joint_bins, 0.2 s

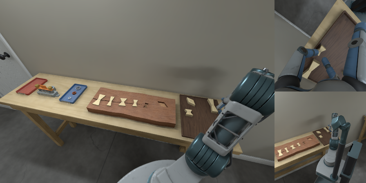R joints 77 -12 15 102 0 63 -116, 255 -501 69, 0 0 -100, 62 78 0, 21, tips 0 -20 158, 124 0 138, 0 20 158, -124 0 138. Torso joints 529. Base. Camera 19 137 648, 70 -23 -67, -31 -95 0

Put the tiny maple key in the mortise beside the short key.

128 128 132 133 128 120 130 33 128 128 128 128 128 128 128 128 128 128 128 128 128 128 128 128
